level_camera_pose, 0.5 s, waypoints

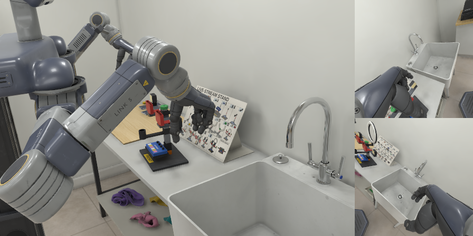R -1 333 775, -12 98 13, 73 0 69, 55, tips 15 12 124, 23 82 126, 6 82 125, -10 40 66, -22 39 59. L -207 332 1403, -2 98 -17, -99 0 12, 62, tips 15 5 124, 15 -99 126, 6 -44 74, -10 -40 66, -21 -40 59. Base. Camera 828, -3 36 93, 100 8 0
R500583444488598513573500569055t500500500i500500500m500500500r500500500l500500500 L448583601498598483401500512062t500500500i500500500m500500500r500500500l500500500 B500500500

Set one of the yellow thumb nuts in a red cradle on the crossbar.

R500583444488598512573500569055l500500499 L448583601497598483401500512061t500499500m500500499 B498619515
